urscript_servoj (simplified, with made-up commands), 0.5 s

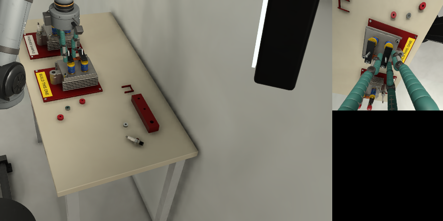R joints 13 -63 29 98 -17 61 -116, 455 254 981, 0 0 -100, -51 -86 0, 32. Torso joints 780. Base. Camera 224 -830 1808, 40 59 -70, 89 -42 15
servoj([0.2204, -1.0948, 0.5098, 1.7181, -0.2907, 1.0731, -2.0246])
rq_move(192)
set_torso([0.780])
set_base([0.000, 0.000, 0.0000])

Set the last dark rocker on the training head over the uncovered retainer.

servoj([0.2223, -1.0970, 0.5143, 1.7224, -0.2868, 1.0612, -2.0208])
rq_move(204)
set_base([0.000, 0.000, 0.0001])
